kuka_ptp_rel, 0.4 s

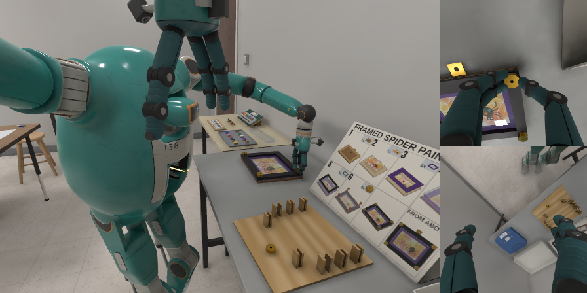R joints 95 80 -48 107 115 -115 -33, 370 -286 1195, 0 0 -100, 0 100 0, 126, tips 0 -75 146, 12 74 147, -12 74 147. L joints 45 72 -50 90 -102 77 -40, 443 416 804, 1 0 -100, 41 -91 1, 16, tips 0 16 145, 12 -17 146, -12 -17 146. Torso joints 485. Base. Camera 529 -545 1264, -40 84 -37, 91 42 -1

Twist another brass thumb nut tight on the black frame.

L: PTP_REL {A1 0.42, A2 0.68, A3 -1.24, A4 0.51, A5 0.44, A6 -1.15, A7 -21.66}
L: GRIP(1.0)
L: SET_thumb({thumb_x 0.0, thumb_y -1.7, thumb_z -1.4})
L: SET_index({index_x 0.0, index_y 1.5, index_z -0.9})
L: SET_middle({middle_x 0.0, middle_y 0.3, middle_z -1.0})
